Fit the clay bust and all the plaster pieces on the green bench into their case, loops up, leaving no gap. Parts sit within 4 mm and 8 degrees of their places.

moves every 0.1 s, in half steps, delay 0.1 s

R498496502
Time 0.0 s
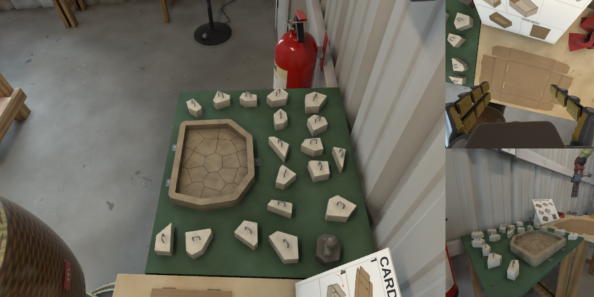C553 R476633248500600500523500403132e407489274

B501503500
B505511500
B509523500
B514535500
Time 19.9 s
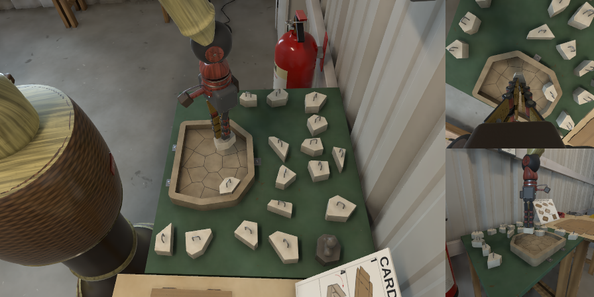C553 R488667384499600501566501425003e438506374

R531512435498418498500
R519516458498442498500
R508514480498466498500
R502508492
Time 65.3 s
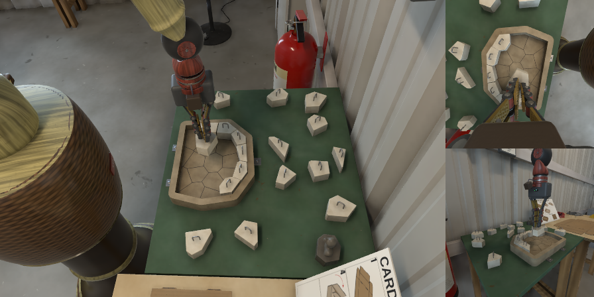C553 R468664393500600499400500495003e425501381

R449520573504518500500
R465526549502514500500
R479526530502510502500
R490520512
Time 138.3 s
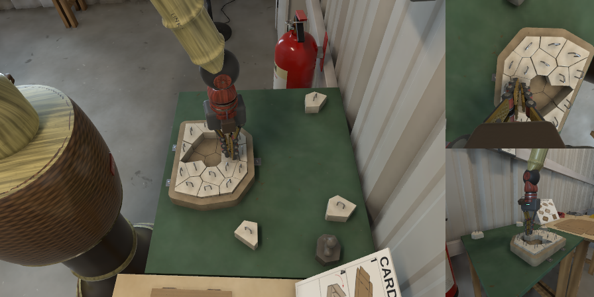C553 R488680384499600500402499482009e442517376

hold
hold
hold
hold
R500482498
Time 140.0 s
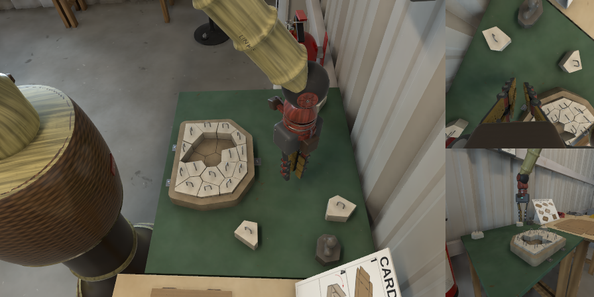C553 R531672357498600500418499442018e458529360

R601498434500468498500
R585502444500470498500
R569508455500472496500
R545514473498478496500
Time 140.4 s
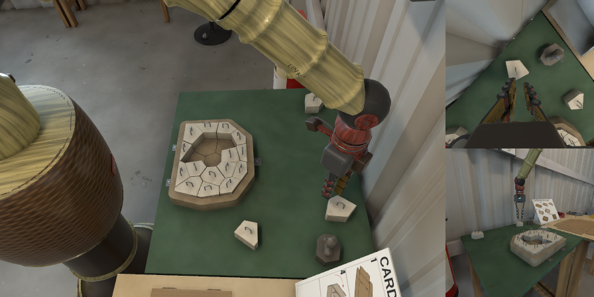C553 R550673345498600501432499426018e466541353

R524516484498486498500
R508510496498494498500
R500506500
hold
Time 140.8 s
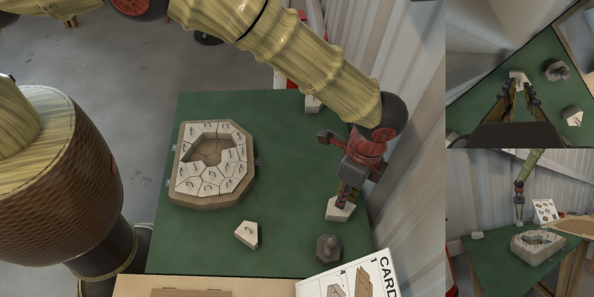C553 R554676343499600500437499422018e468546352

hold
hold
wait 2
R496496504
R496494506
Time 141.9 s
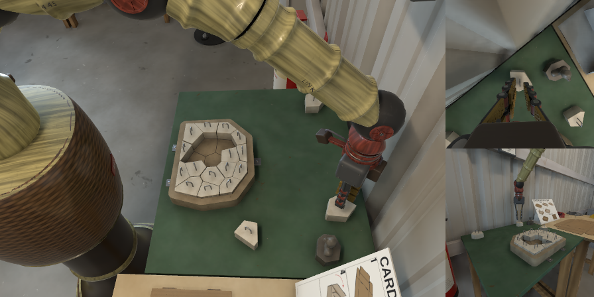C553 R554676343499600500437499422018e468546353

R496530502
R498522502
hold
R496500502
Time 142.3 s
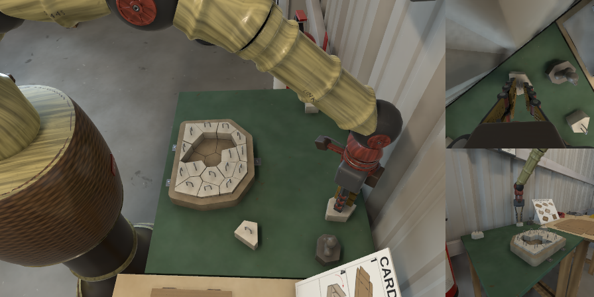C553 R554682343499600500438499422014e470550352

hold
hold
hold
hold
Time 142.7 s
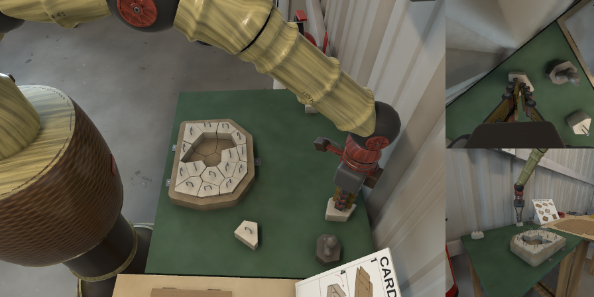C553 R554683343499600500438499422003e470550352

hold
R480476514500486500500
R459452529500470500500
R433424553500448498500
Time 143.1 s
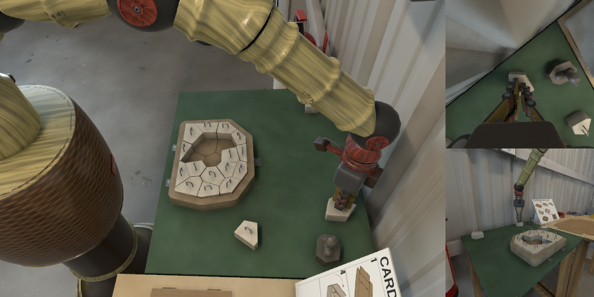C553 R552681344499600500443500418003e467544354

R409412572500430500500
R392424584500416502500
R388448588500410504500
R386476588500408504500
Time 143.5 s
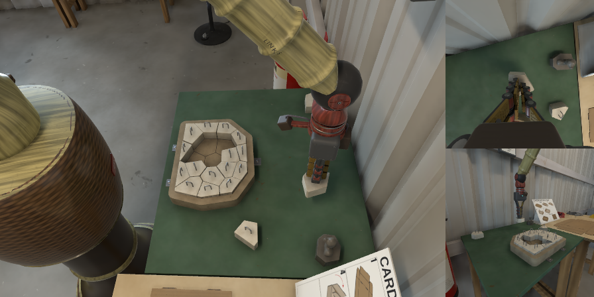C553 R533666359501600500489500401003e454523362

R388490588500408502500
R386498588500408502500
R386498588500408502500
R386496586500408502500
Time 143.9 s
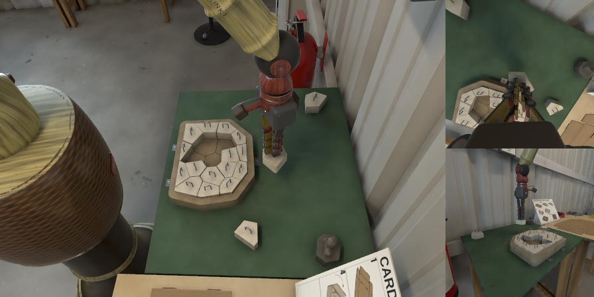C553 R511664376501600499551499414003e442512372

R390496582500408502500
R405498572502410504500
R421500558502416504500
R447508541502436502500
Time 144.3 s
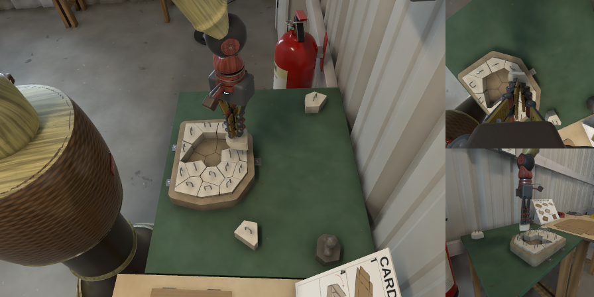C553 R492664390501600499589499454003e435508378

R468518523502456502500
R484528508500476502500
R494528502
R498520500
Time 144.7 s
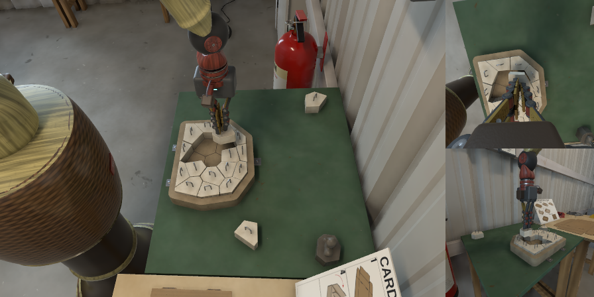C553 R484669396500600500599500488003e434509382

R498508498
hold
hold
hold
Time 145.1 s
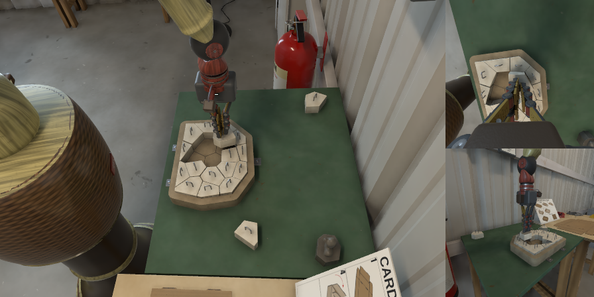C553 R484671396500600500599500488003e435510383

hold
hold
hold
R498498496
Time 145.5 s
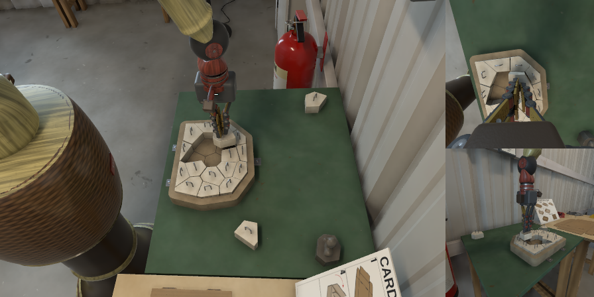C553 R484671396500600500599500487003e435510383

R500498494
hold
hold
hold
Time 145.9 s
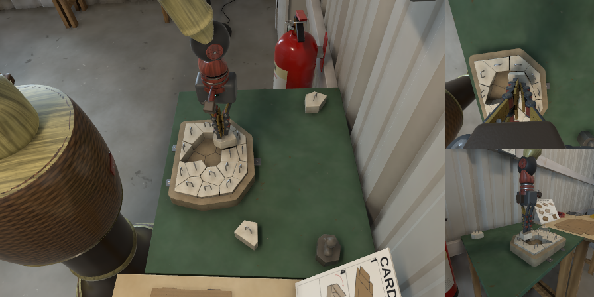C553 R484671396500600500599500487003e435511382

R498500498
R496506498
R496516498502498500500
R498524498
R500526496
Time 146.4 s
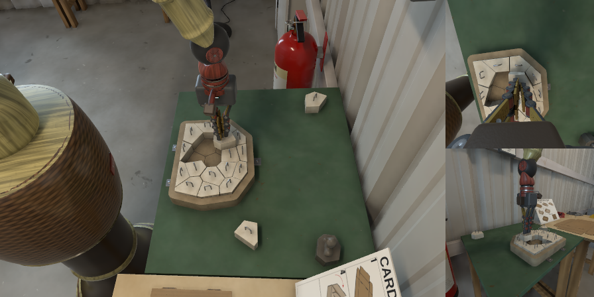C553 R484674396500600500599500488003e436512383

R502524496
R502518498500500498500
R498514498500500498512
hold
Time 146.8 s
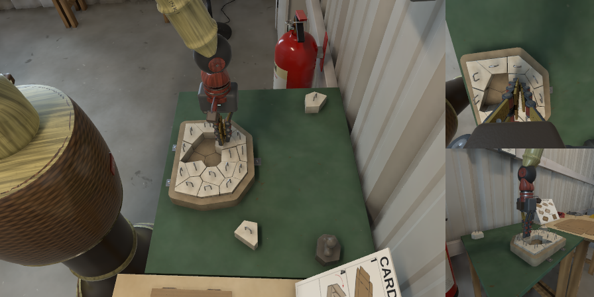C553 R484680396500600500599500488003e440517383

hold
hold
hold
hold
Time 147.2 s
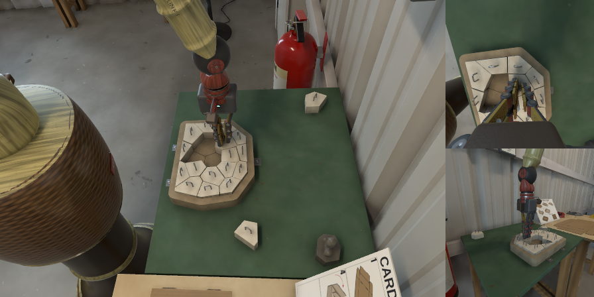C553 R484680396500600500599500488015e440517383

hold
hold
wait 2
R500482498
R500466498500502500500
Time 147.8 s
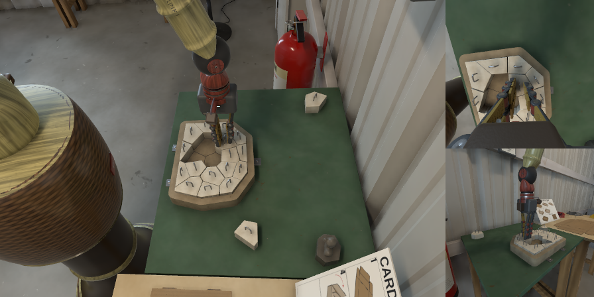C553 R484679396500600500599500488018e439516383

R506456502500510500500
R514460506500524502500
R538472517500550500500
R553488527500576500500
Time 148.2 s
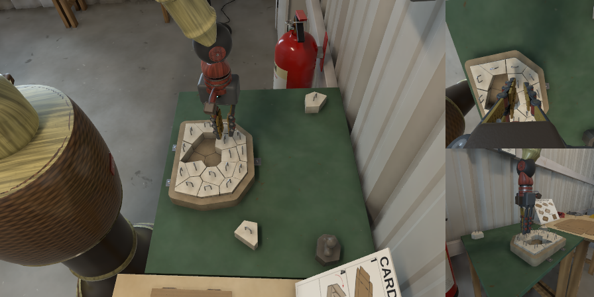C553 R488672398500600500596500471018e437512383

R567498535500596502500
R575498540500606500500
R577498540500612500500
R575496540500614498500
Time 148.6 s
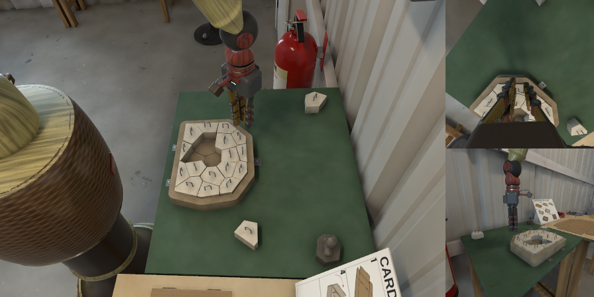C553 R503672406499600499553500415018e444518388

R575496540502614498500
R575496540502612498500
R577496538502612498500
R577496540500612498500
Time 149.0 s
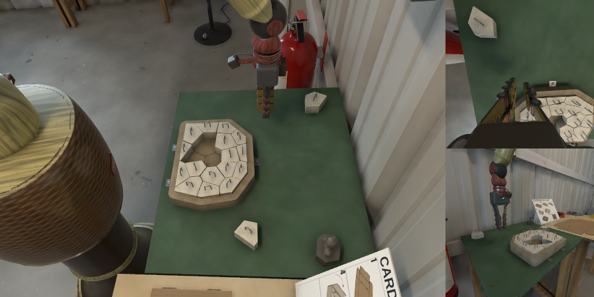C553 R518672415499600500477499403018e451526392

R577498540500614498500
R577496542500614498500
R577496540502612498500
R575496540502612498500
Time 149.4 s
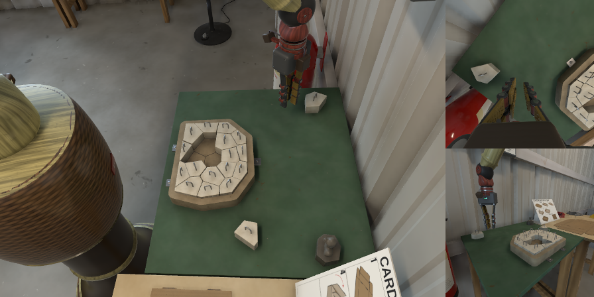C553 R532672423499600499420499440018e456533395

R573496537502612498500
R569496535502612498500
R561502531502608498500
R548508525502600498500
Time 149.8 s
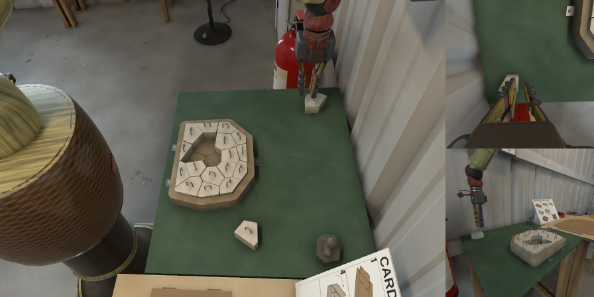C553 R547672431499600500401499514018e463545399

R532514517500576498500
R518516508500552498500
R506512502500526498500
R500506498500510498500
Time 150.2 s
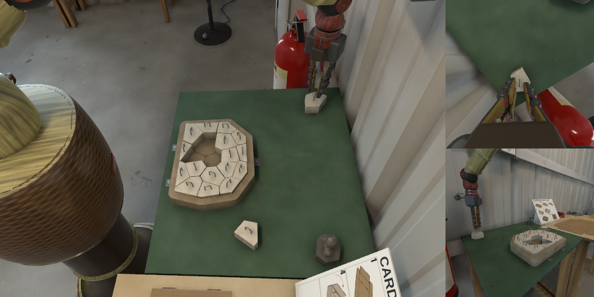C553 R554676434499600500420499560018e467556401

hold
hold
hold
R498510498
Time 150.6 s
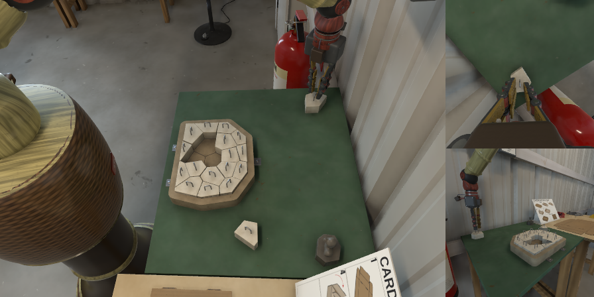C553 R554676434500600500420499560018e467556401

R498524498500500500482
R496530498
R498522498
R496510498
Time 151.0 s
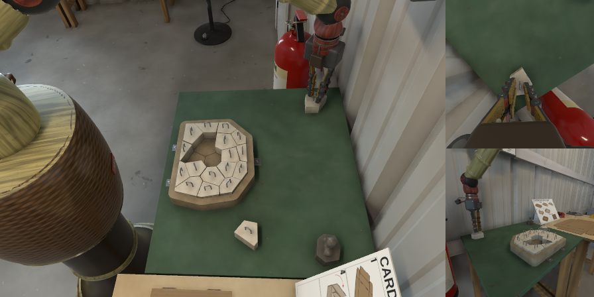C553 R554682434499600500420499560015e468560402

hold
hold
hold
hold
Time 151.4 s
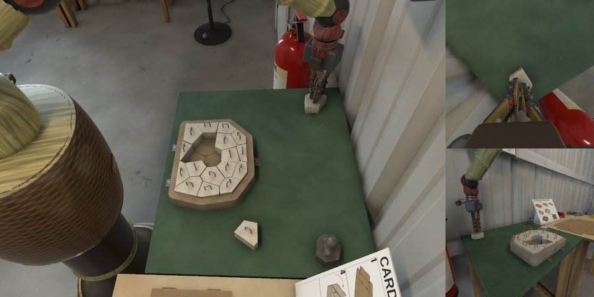C553 R554683434499600500420499560003e468560402

hold
hold
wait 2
R496494496
hold
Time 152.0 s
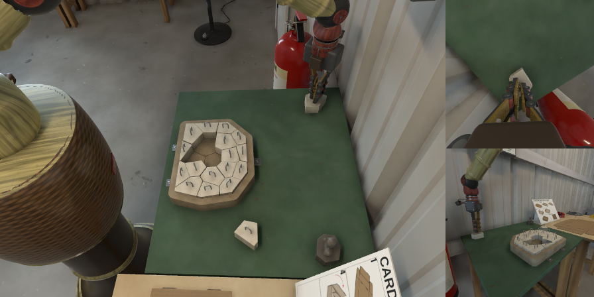C553 R554683435499600500420499560003e468560402

hold
R498494498
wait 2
R480476490500484500500
R460454481500464500500
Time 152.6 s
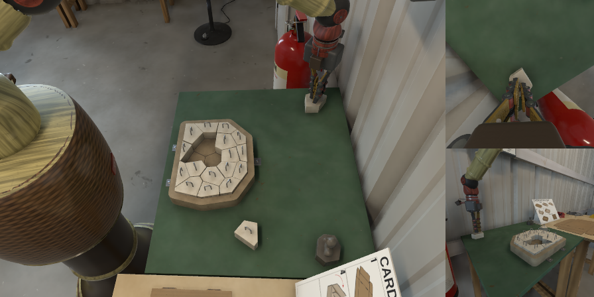C553 R554682434499600500420499560003e468558401

R437428471500440500500
R417420462500420500500
R403426456500404502500
R393444452498394502500
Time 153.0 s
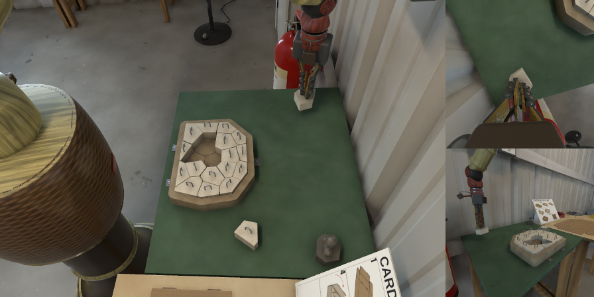C553 R540669428501600501402501518003e458535397

R389468450498388504500
R387486450498386504500
R387496450498386504500
R387498450498386502500
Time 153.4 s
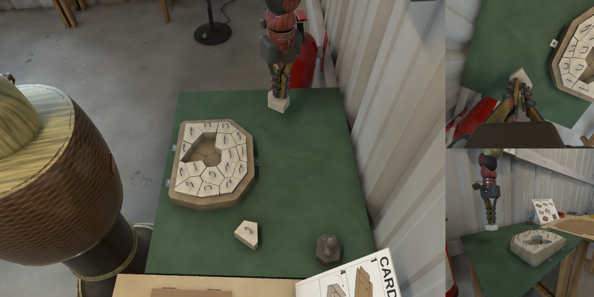C553 R518664419501600500418501443003e446519392

R387496450498386502500
R385496448498388502500
R387498448498388502500
R389498450500386502500
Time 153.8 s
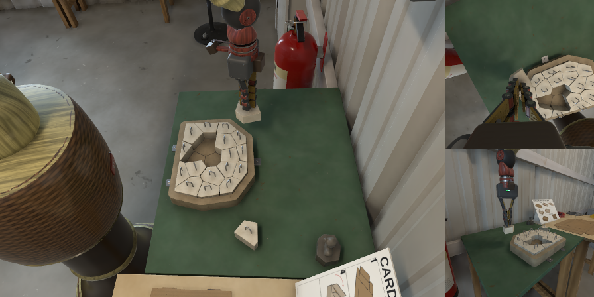C553 R498664410501600500473500404003e437511388

R397498454498386502500
R407498458498390502500
R427506469498404502500
R448516477500422502500
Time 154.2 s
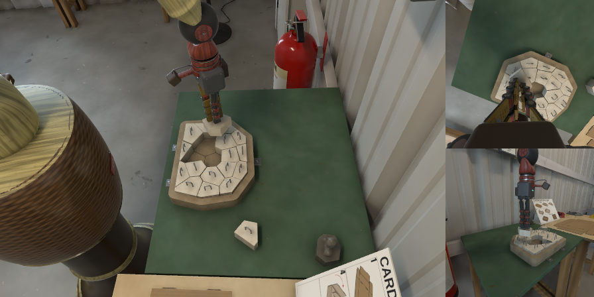C553 R476664400501600500557500418003e426504383

R470526485500448502500
R488528492500474502500
R496520496
R496510498500498500500
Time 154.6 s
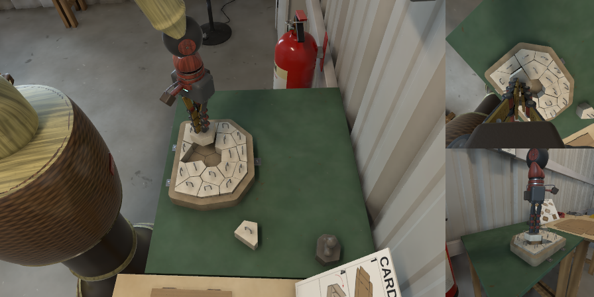C553 R471669398500600500579500439003e428506383

R496500498
hold
hold
hold
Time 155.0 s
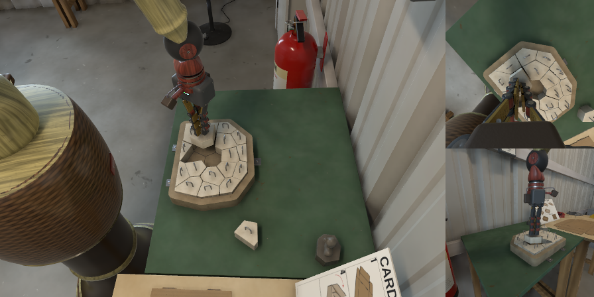C553 R470671397500600500580500440003e429507384

hold
hold
hold
R500498498
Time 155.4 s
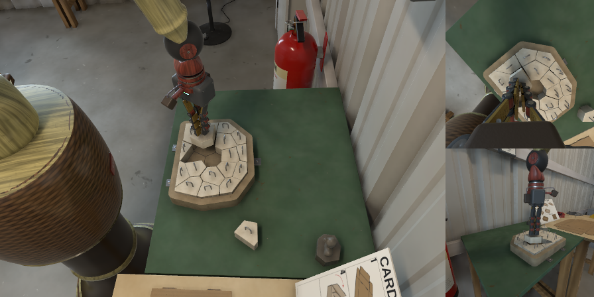C553 R470671397500600500580500440003e429507384

hold
hold
hold
R498502496
R498508496
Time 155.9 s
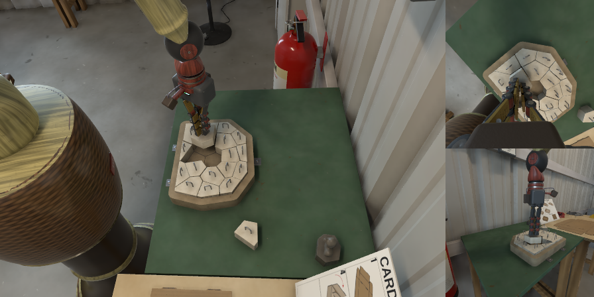C553 R471671398500600500580500439003e429507384

R498518496
R500524498
R498528498
R498524500
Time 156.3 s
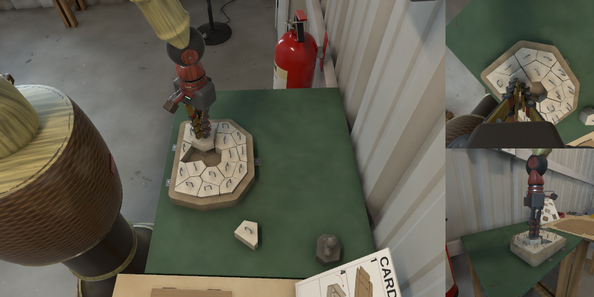C553 R471676397499600500580500439003e433511385

R496518498
R498512498500500498512
R500504498
hold
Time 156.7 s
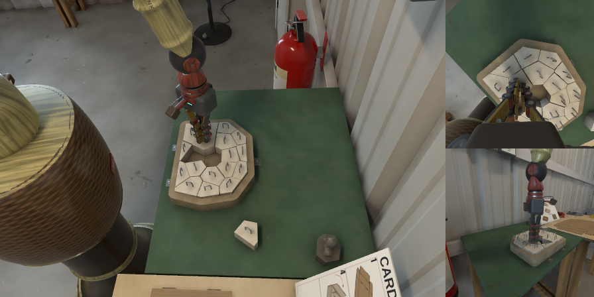C553 R471680397500600500580500440003e434514385

hold
R498498498
hold
hold
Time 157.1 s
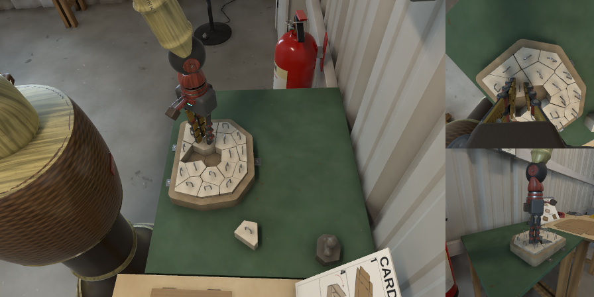C553 R471680398500600500580500439018e434514386

hold
R498482498
R500468496500498500500
R504458488500494500500
R506460476500488500500
